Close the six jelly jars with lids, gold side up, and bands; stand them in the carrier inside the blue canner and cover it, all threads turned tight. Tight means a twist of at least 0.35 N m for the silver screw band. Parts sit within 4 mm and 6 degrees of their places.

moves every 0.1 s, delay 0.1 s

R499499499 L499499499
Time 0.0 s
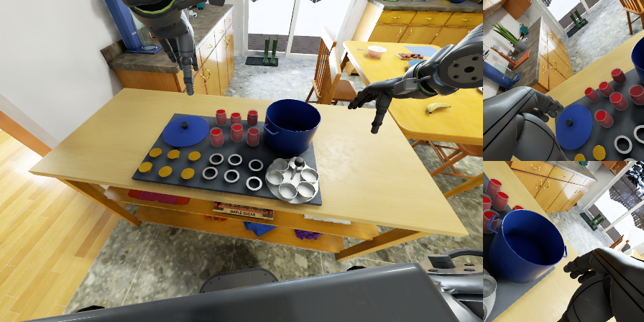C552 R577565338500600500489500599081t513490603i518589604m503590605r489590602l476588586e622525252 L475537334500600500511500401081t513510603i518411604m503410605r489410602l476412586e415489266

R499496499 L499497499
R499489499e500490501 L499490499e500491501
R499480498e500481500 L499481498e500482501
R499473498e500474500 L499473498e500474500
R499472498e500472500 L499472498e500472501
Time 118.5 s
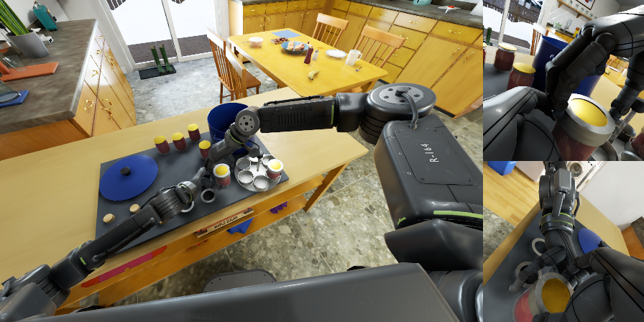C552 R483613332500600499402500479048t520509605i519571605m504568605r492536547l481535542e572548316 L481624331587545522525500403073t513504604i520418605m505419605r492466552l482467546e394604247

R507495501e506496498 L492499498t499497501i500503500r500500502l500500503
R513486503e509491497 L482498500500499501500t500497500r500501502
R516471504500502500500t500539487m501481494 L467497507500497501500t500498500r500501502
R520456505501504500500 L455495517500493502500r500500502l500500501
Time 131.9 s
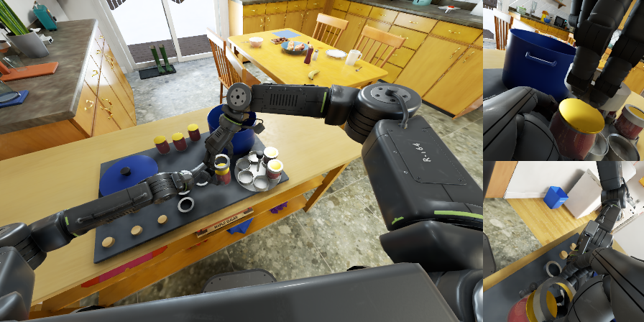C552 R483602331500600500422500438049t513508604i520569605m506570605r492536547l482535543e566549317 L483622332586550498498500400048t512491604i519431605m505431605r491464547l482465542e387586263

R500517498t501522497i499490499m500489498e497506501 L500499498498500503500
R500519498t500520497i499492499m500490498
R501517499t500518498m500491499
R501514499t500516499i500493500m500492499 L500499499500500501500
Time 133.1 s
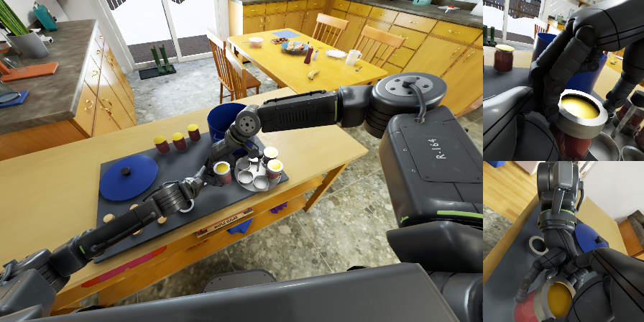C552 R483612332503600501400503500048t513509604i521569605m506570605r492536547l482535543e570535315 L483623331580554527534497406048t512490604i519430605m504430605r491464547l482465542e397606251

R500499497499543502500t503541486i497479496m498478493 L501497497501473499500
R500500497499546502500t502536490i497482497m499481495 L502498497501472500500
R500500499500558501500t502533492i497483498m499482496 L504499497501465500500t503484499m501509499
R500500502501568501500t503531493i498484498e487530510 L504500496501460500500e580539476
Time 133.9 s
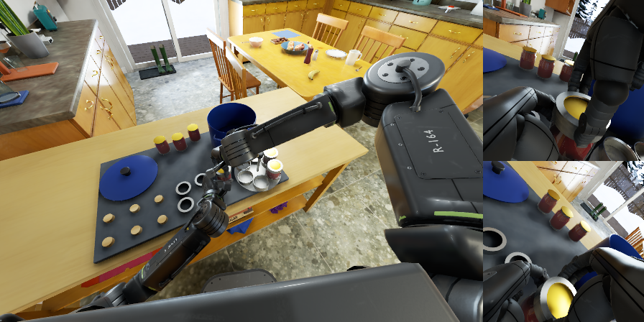C552 R483612332500600499459500591049t513509604i520569606m505571605r492536547l482535543e561538317 L483623332544553573586498449048t512491605i520431605m506431605r491464547l482465542e435626237

Rt505545483i498476495m499475492
Rt505546483
Rt505545483 Lt502483498m499508499
Rt504543485i497477496m500477493 Lt502484498i499507499m499507499
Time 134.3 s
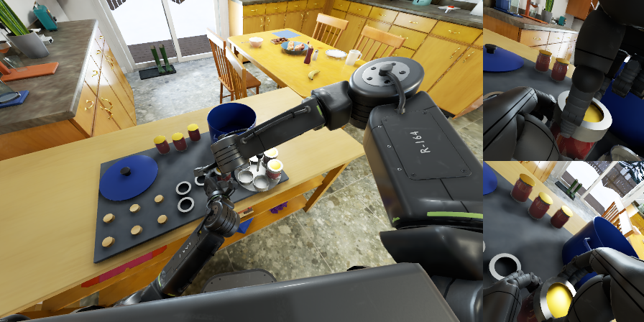C552 R483612332500600500471500596048t513509604i521569606m505570605r492536547l482535543e559538317 L483624331538553576590498456047t513491604i520431605m506431605r491464547l482465542e439626236

Rt503540487i497480496m500479494 Lt501490500i499504500m500504500
R500498499501499500500t503537489i497481496m500480494 L500501499500501500500t500498500i500501500m500501500e504500497
R500498499501493500500t502535490i498482497m500481495 L500501499502504499500t500501500i500499500m500499500e501501491
R500498499500481500500 L498501499506512498500t500501500i500499500m500499500e485499485
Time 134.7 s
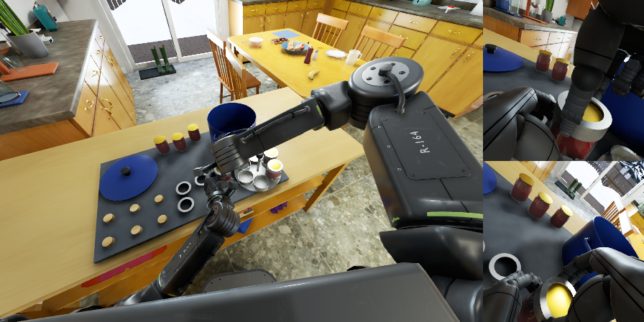C552 R483612332500600500471500596048t514509604i519569605m505570605r492536547l482535543e560538317 L483624331539553575590498456049t513492605i520431605m506430606r491464547l482465542e439627235

R500498498500466500500 L497501499509521497500t500502500i500498500m500498500
R501498498500452500500e529490493 L496501500508529497500t499502500i500497500m500498500
R501499498500444500500 L495500501505534498500t499506500i500494500m500494500r500501502l500501502
R501499498500441500500e516474491 L496499501502535499500t499504500r500501503l500502504
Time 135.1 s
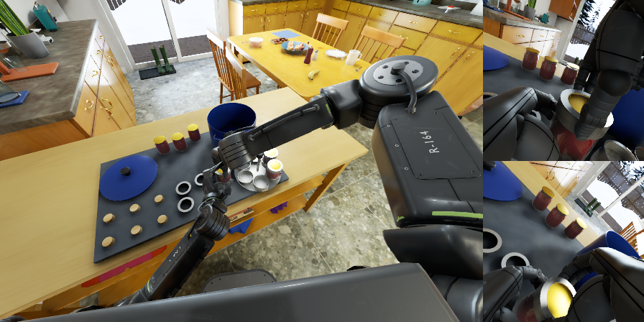C552 R483612332501600500440501580048t514509604i520569605m505570605r492536547l482535543e567536316 L483624332555547569578500438054t513494605i520428605m506428606r491464547l482465542e426624233

R501499498499442501500 L496498502500534499500r500502506l500501503
R500497500500448502500t501536490i498481497e496473494 L496498502500531499500r500500504l501501505
R499495502501454503500e506506500 L497498501500528499500r500500502
R499495503502458503500t501537489m500480494e519540504 L497499501500525500500r500500502
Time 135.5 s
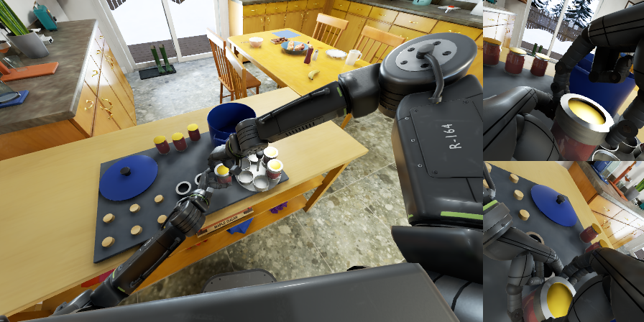C552 R484612331502600499405503531048t514509604i519569606m505570605r492536547l482535543e568529314 L483624332576546546552500415063t513498605i520424605m506423606r491466552l482467547e407616239

R500497501501458502500 L498499502500525500500
R502498500500456502500 L499499503500525500500i500501500r500501503l500500502
R502498499499462502500 L498499503500521500500t500495500i500506500m500505500l500500501
R501497498499473501500 L497499501500515500500r500500502
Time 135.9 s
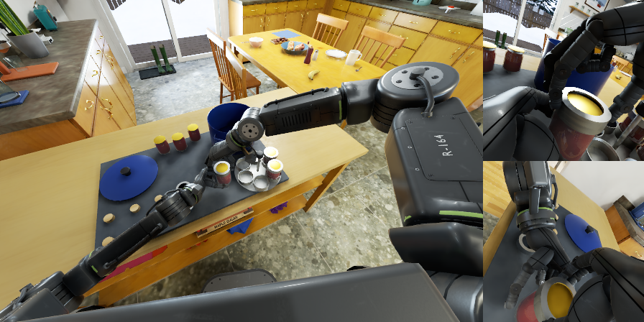C552 R483612332501600501401501488048t513509604i519569606m505570605r492536547l482535543e572545315 L483624331586545525528500404062t512498605i520424605m506423606r491466554l482467550e395605248

L497499500i500506500
Lt500496500i500504500m500505500
R501499498501507500500 L501499498500496500500t500496500i500501500
R500499499501522500500e503481498 L502499497500488500500t500499500i500501500m500501499
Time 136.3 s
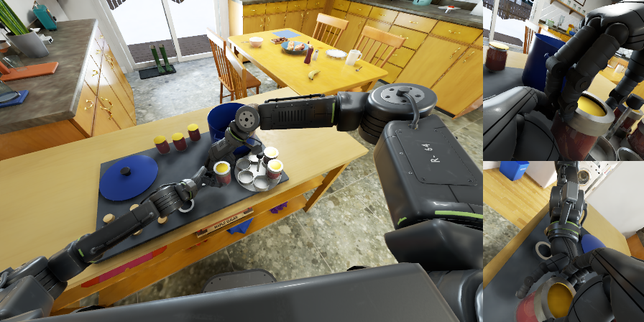C552 R483611331500600500404500471048t513509604i519569606m505570605r492536547l482535543e572548316 L482624332588545517519500402051t513493605i520430605m506429606r491466556l482467550e393602250

R500499499501535500500 L502499496500480500500t501481498i499510499m499508498r500500498l500500499e528532475
R500499499500542500500 L502499495500476500500t503465492i499519497m499517495l501500498
R501499498500544501500e489453495 L501499495500473500500t504458487i498523496m499521494r500500497
R501499497499547501500e495482498 L501499496500471500500t503465490i498521496m500518495l501500498
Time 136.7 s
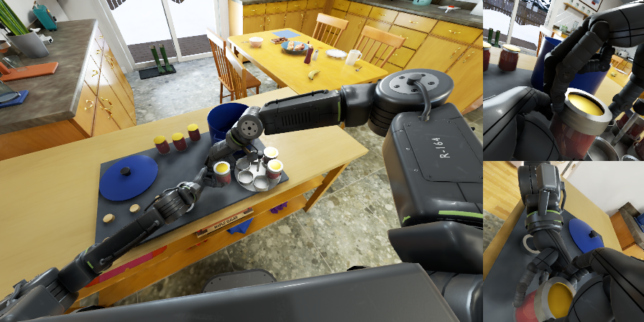C552 R483612332501600501400501505048t513509604i519569605m505570605r492536547l482535543e571536315 L483624331583546532536500407047t512489605i520430605m505430605r492466554l482467549e402612243

R500499497500552501500 L501499496500468500500t503470492i498519497m500517496r500500498l501500498
R500499499500558501500 L502499496500465500500t502478496i499514498m500512498r500500498
R499498502502564501500 L502499496500462500500t503484498i500509499m500507499r500500498l500500498
R499497502502564502500e477522508 L502498495500462500500t503487499i500505500m500504500r500500498l500500498e578525478
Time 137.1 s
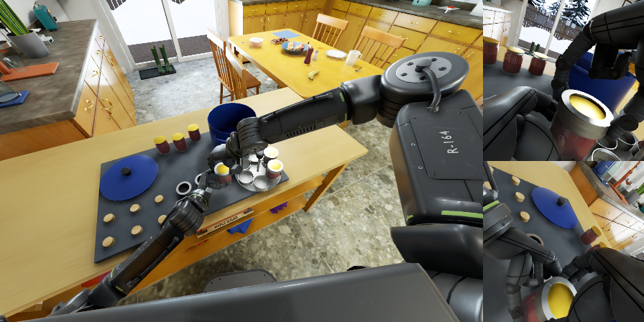C552 R483612331502600499417502555048t512509604i519569606m505571605r492536547l482535543e571539315 L483625331568546557564500423047t511492605i520433605m505432605r492466552l483467547e421623233

R499497502502560501500t504538488i499480496m500478494e467510508 L502498495500465500500t503490499i500504500m500502500r500500498
R499498501502548501500e466498506 L502498496501472500500t501494500i499502500m500502500r500500499
Lt500499500i499501500m500501500r500500501l500500501
R500498500501509500500t503538489i498481497m500479494 L500499499500495500500t500501500i499500500m500501500
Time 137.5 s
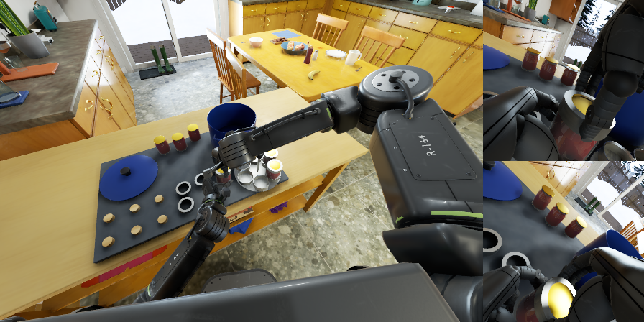C552 R483612332500600499462501593048t512509604i520569605m505570605r492536547l482535543e561540317 L482624331544546577587500450049t511493604i520432606m506431605r492467550l482467545e439627229

R500498499501486500500t504537490i497482497m500480495 L499499499500508500500t500501500i500499500m500499500
R500498499501467500500e521492495 L498500500500520500500t501502500i500498500m500498500
R501499499501452500500t503536490i498483497m500481495 L497500501500529500500t500502500i500498500m500498500
R501499498500443500500 L497499502500534500500t501507500i500493500m499493500r500500501l500500501
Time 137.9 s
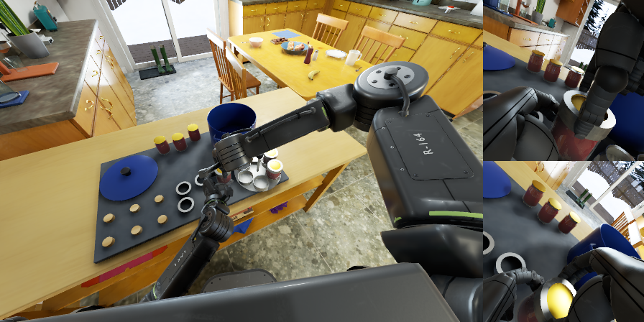C552 R483612332501600500450500587048t513508604i519569605m505570605r492536547l482535543e565538316 L482624331550546574583500444053t511495604i520430606m506429605r492467551l482467546e432626230

R501499498499440500500e515475492 L497499502500535500500t501505500m499495500r500500502l500500502e427475523
R501498498499441501500t503537490i498482497 L497498502500534500500t501502500l500500502
R500496500501447502500e498479496 L496499502500531499500m500499500r500500502l500500502
R498495502501453503500e507514501 L496499502500528499500r500500502
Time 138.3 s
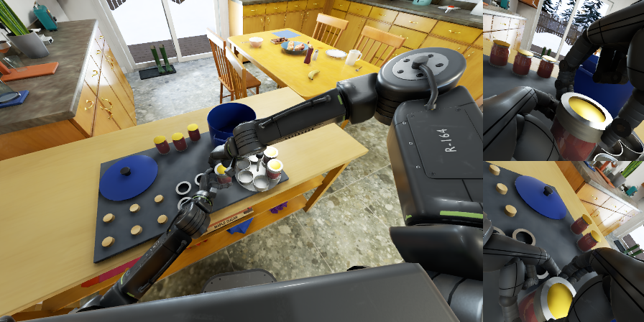C552 R484613331503600498409503541048t513508604i520569605m506570605r492536547l482535543e568531314 L483624331573546551558500418063t512499604i520424606m505424605r492467553l482467548e411618237

R499495502501457503500e517541503 L497499502500526500500l500500501
R500497500500457502500 L498499502500526500500l501500501
R502498499500456502500 L498499502500525500500t500498500i500501500m500502500r500499501
R501498498500465502500 L497499502499520500500t500495500i500504500m500505500
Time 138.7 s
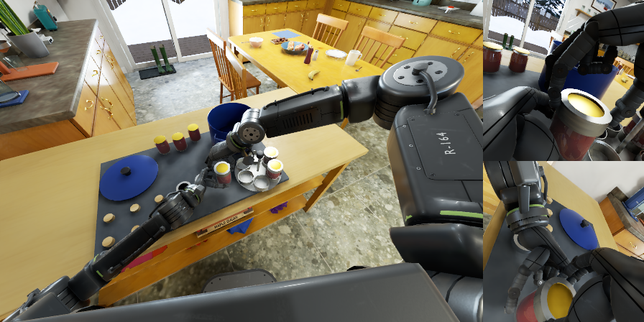C552 R483612332502600500400502497048t513508604i520569605m506570605r492536547l482535543e572543315 L483624332584546529533500405062t512499604i520423606m505424605r492467555l482467549e397608246

R500498498500477502500 Ll500500501
R500498498500488501500 L498498500500506500500t500495500i500504500m500505500
Lt500495500i500504500m500504500
Li500504500
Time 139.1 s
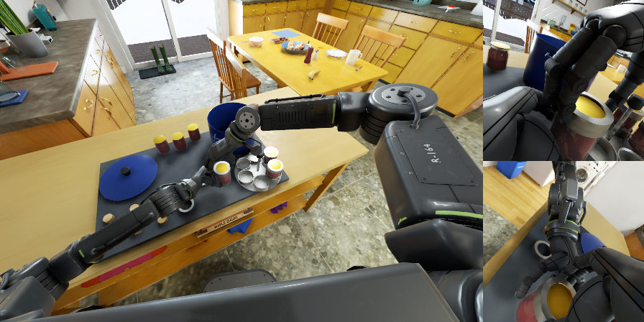C552 R483611331500600500404500471048t513508604i520569605m506570605r492536547l482535543e572548316 L482624332587546517519500402053t512494604i520428606m505429605r492466555l482467550e393602250

R501499499500500500500 L501499499500501500500t501494500i500502500m500503499
Lt502476496i499510499m500511497r500500498l500500498
Rt504537489 Lt503461489i498518497m500519494
Lt503460488i498519497m500520495r500500497l501500498
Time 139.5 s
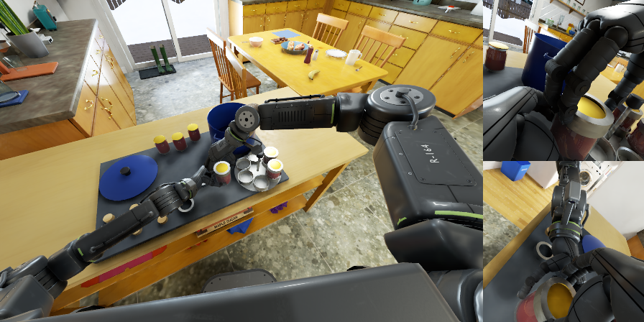C552 R483611331500600500404500471048t513508604i520569605m506570605r492536547l482535543e572548316 L482624332588546516519500402048t513491604i520431605m505430605r492466555l482467549e393601251

Lt503464490l501500498
Rt504539488i498480497m500479494 Lt502472494i499514498m499516497r500500498
Rt504540488 Lt502480497i499510499m500512498r500500498l500500498
Lt501485498i500507499m500509499r500500498l500500498
Ri498480496m499479494 Lt501489499i500505500m500507499r500500498
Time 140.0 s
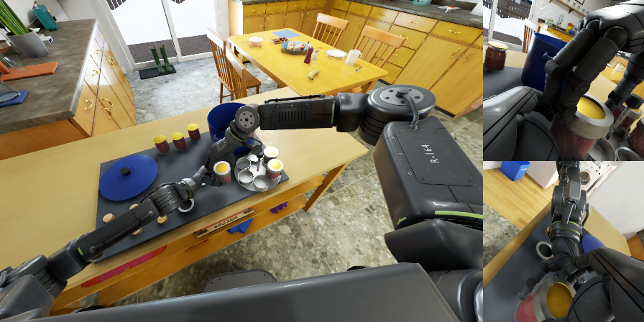C552 R483611331500600500404500471048t514509604i520569606m506570605r492536547l482535543e572548316 L482624332588546516518500402048t512491605i520431605m505431605r492466551l482467546e393601251

Lt501491499i500503499m500506499r500500498l500500498
Lt501493500i499502500m500505500l500499498
Lt501492500i499503500m500506500r499499499l500499499
Lt501488499i499505500m500508499
Lt501482498i499508500m500510498r500499499l500499500
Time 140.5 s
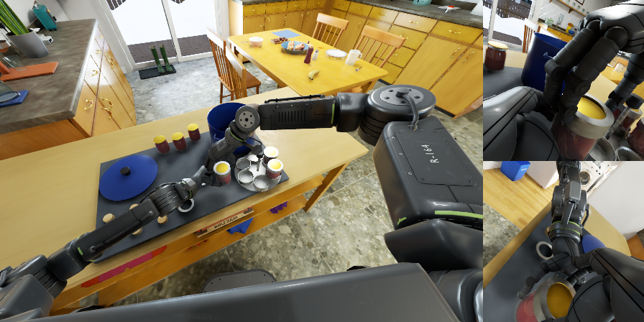C552 R483611331500600500404500471048t514509604i520569606m505570605r492536547l482535543e572548316 L482624332588546516518500402048t512491605i520431606m505431606r492465549l482466544e393601251

Lt502474495i499512498m500514496r500499499l500499499
Lt502475496i499511499m500513497
R501499499500506500500t502539488 L501499498500496500500t502477496i499510499m500512497r500499499
R500499499500519500500e505485498 L502499497500489500500t501481497i500508499m500510498r500499499
R500499499500533500500 L502499496500481500500t501484498i500506499m500509498
R500499499501542500500e496453496 L502499495500476500500t501487499i500505500m500508499
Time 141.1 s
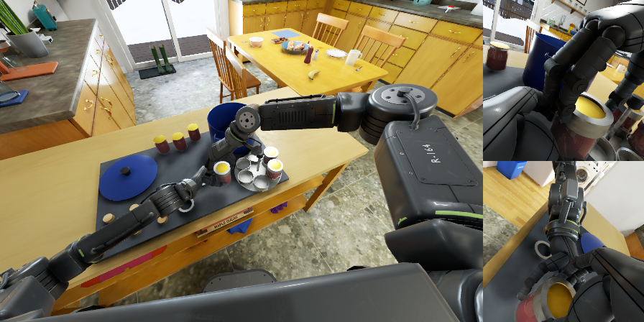C552 R483612331500600500402500480048t513508604i520569605m505570605r492536547l482535543e573545315 L483624331587546521523499403047t512491604i520431605m505431605r492464548l482465543e396606247

R501499498500546500500e489452496 L502498495501472500500t501490499i500505500m500507499
R500499497500548500500 L501498495501470500500t501491499i500505500
R500499498499551501500 L501499496501468500500t500490499i499506499m500509498
R499499499500555502500 L502499496501467500500t501486499i499508499m500510498e567533470
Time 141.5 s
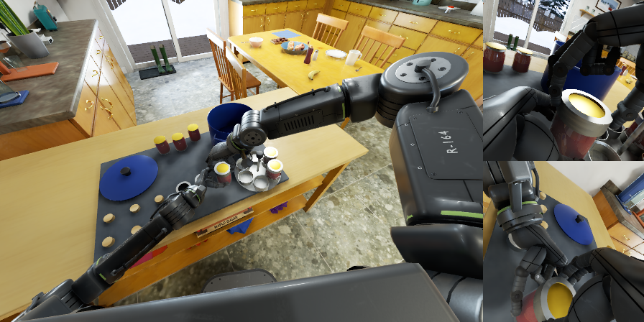C552 R483612331502600500404502527048t513509604i520569605m505570605r492536547l482535543e570533314 L483624331578546543549500413048t512491604i520430606m505430606r492464547l482465543e411618237

R499499501501561502500 L502499496500464500500t501484498e574529473
R499498502502564502500 L503498495500463500500t502482498i500505500e574522480
R499498501502561501500 L502498495500465500500e563515491
R499498500502551501500e468508507 L502498496501470500500t501488499i500503500m500505499e550508499
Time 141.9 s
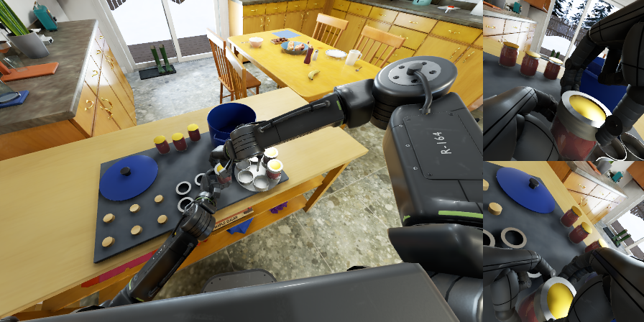C552 R483612332501600499437501578048t512509604i520569605m505570605r492536547l482535543e566539316 L483624331557546568577500436048t512492604i520432605m505432605r492464547l482465543e432626230

R499499500501534500500 Lt500498500i500501500m500502500
R499499500501513500500 L501499498501492500500t500501500i499500500m499500500
R500499499500490500500 L500499499500506500500t500502500i499499500m500499500
R500499499500470500500e519495496 L499499500500517500500t501502500i500498500m500499500
